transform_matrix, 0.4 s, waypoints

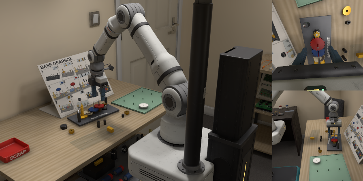R 633 -142 859, -1 0 -100, -99 15 1, 63. Base. Camera -466 941 1511, 57 -73 -37, -79 -61 0
matrix: -0.148 -0.989 -0.006 0.633 -0.989 0.148 -0.003 -0.142 0.003 0.005 -1.000 0.859; gripper: 0.063
base: 0.000 0.000 0.000

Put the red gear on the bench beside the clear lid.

matrix: -0.148 -0.989 -0.005 0.634 -0.989 0.148 -0.002 -0.141 0.003 0.004 -1.000 0.809
